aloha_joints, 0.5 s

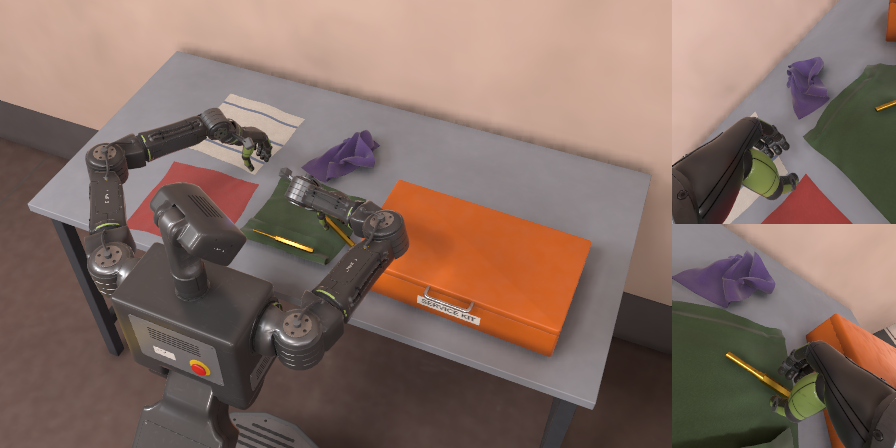R joints 93 14 -105 86 57 -85 107, 564 -49 35, 1 0 -100, 88 -48 1, 32, tips 15 23 124, 21 70 126, 4 70 125, -12 71 121, -27 73 110. L joints 94 42 -98 75 85 -49 21, 641 217 90, -1 -5 -100, -95 30 -1, 36, tips 14 -21 124, 21 -72 126, 4 -73 125, -12 -74 121, -27 -75 110. Torso joints 333. Base. Camera -691 -660 1562, 61 29 -74, 41 -91 -2
[1.647, 0.726, -1.716, 1.315, 1.476, -0.858, 0.368, 0.38, 0.014, -0.021, 0.124, 0.021, -0.072, 0.126, 0.004, -0.073, 0.125, -0.012, -0.074, 0.121, -0.027, -0.075, 0.110, 1.618, 0.244, -1.829, 1.507, 0.989, -1.480, 1.865, 0.33, 0.015, 0.023, 0.124, 0.021, 0.070, 0.126, 0.004, 0.070, 0.125, -0.012, 0.071, 0.121, -0.027, 0.073, 0.110, 0.333, 0.000, 0.000, 0.000]

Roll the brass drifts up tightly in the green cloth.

[1.646, 0.726, -1.716, 1.316, 1.476, -0.858, 0.368, 0.38, 0.015, -0.021, 0.124, 0.021, -0.072, 0.126, 0.004, -0.073, 0.125, -0.012, -0.073, 0.121, -0.027, -0.075, 0.110, 1.587, 0.243, -1.841, 1.502, 0.961, -1.470, 1.890, 0.34, 0.015, 0.023, 0.124, 0.021, 0.070, 0.126, 0.004, 0.070, 0.125, -0.012, 0.071, 0.121, -0.027, 0.073, 0.110, 0.333, 0.000, 0.000, 0.000]
